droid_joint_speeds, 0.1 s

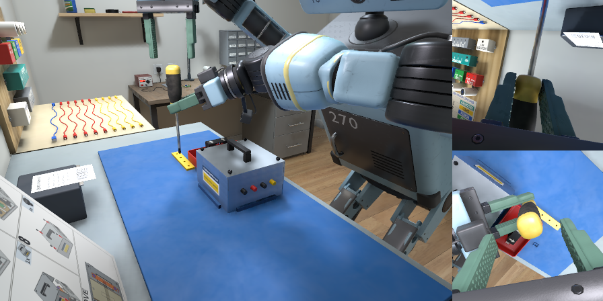R joints 160 17 -107 62 -55 103 -6, 564 -137 312, 1 1 -100, 77 -64 0, 70. L joints 132 12 -93 105 -143 54 77, 562 -139 198, 70 -60 -40, 65 76 0, 26. Torso joints 350. Base. Camera 773 461 365, -44 -80 -40, -87 49 -1

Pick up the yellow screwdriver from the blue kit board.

[-0.09, 0.16, -0.09, 0.40, -0.05, -0.30, 0.13, 0.36, 0.03, 0.00, 0.01, -0.01, 0.03, 0.00, -0.02, 1.00, -0.011, 0.000, 0.000, 0.00]
